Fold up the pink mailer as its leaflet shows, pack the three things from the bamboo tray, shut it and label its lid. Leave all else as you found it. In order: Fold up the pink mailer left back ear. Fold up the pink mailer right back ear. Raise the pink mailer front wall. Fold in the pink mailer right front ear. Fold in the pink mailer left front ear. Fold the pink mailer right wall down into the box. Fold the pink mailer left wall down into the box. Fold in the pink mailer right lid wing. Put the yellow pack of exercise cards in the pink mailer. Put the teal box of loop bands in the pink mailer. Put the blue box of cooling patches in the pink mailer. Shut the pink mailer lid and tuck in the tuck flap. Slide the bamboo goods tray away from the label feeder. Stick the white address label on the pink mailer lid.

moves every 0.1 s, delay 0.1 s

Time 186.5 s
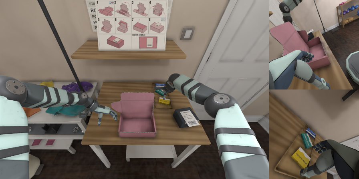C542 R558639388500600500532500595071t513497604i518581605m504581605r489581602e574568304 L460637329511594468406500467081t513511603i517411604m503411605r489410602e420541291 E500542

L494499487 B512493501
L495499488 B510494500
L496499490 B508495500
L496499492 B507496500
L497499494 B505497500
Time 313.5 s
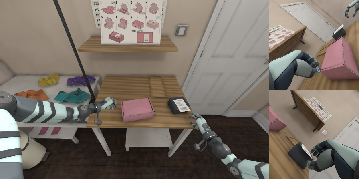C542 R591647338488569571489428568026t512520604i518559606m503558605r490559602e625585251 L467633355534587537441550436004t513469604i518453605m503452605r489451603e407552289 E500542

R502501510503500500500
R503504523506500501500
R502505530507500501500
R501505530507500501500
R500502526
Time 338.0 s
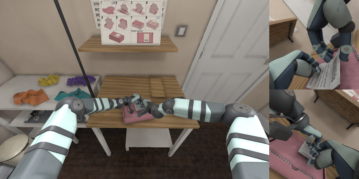C542 R514642358477595520491478597015t513525604i518553606m504553605r490553602e588575299 L511647377547586522445547431003t513468604i518452605m503452605r489451603e442576307 E500542

R500500495
R501499494
R501499494
R501500493
R501500494
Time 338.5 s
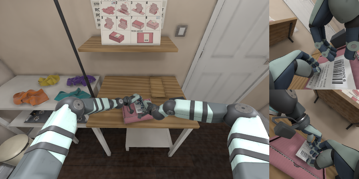C542 R515642356477595520491477597015t513525604i518553606m504553605r490553602e589575298 L511647377547586522445547431003t513468604i518452605m503452605r489451603e442576307 E500542

R501500496
hold
hold
hold
R509486498500499500500t500497500i500503500m500504500r500504500e511496495
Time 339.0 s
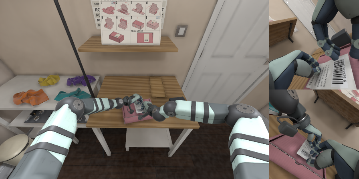C542 R515642354477595520491477597015t513525604i518553606m504553605r490553602e590575298 L511647377547586522445547431003t513468604i518452605m503452605r489451603e442576307 E500542

R520473497500498500500t500493500i500507500m500507500r500507500e522490486 Lt496520503
R534473501500493500500t500490500i500510500m500510500r500509500
R542482506501487499500t500489500i500511500m500511500r500509500
R547487509501484499500t500489500i500511500m500511500r500510500
R547488510501483499500t500492500i500508500m500508500r500509500 L498509497
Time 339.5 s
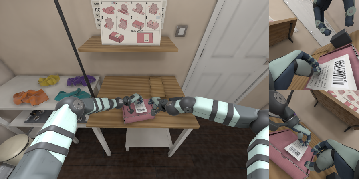C542 R530632355475595517478477595037t513515605i518564606m504564606r490564602e603571289 L511647377547586522445548431003t513468605i518452605m503452605r489451603e442576307 E500542

R547488510501483499500t500495500 L498502497
R547488509502483499500 L498494496
R546488508502483499500 L499493490t497518501e495492500
R543488506501485499500 L501498484t499512500e494494499
R527492503500490499500 L501508487t500504499
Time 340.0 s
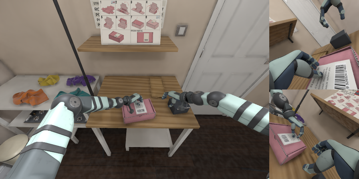C542 R556625360472595511449476582049t513509605i518570606m504570605r490571602e615569274 L511645373546586521445546430017t509482607i518452605m503452605r489451603e439571306 E500542

L500515494t501500499
L500516497t502498500
L501513499t503498500
L502504500t503500501
L502495498t502502501
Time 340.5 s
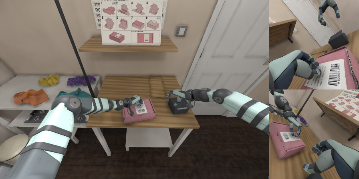C542 R559625361472596509446476580049t513509605i518570606m504570605r490571602e615569275 L511647373546586521445546430007t511472604i518452605m503452605r489451603e440573306 E500542

R500499499 L502493491t502502501
L502496484t501499500
L501506486t500496499
L500513494t500495499
L499512499
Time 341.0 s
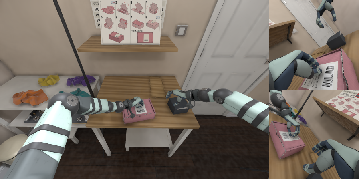C542 R559624360472596510446476581049t513509605i518570606m504570605r490571602e615569274 L512647368546586521445546430006t513471605i518452605m503452605r489451603e439570306 E500542

L499506500
L499497500
L500489498t498506502
L501489492t498505502
L502495485t499502500
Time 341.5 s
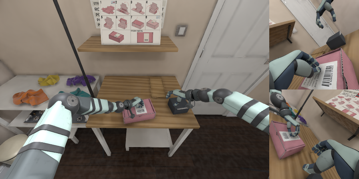C542 R559625360472596509446476581049t513509605i518570606m504570605r490571602e615569273 L512646367546586521445546430004t513469604i518452605m503452605r489451603e439570305 E500542

L500506487t500499500
L499514494
L499512499t500499500
L499505500
L500497500t499505501
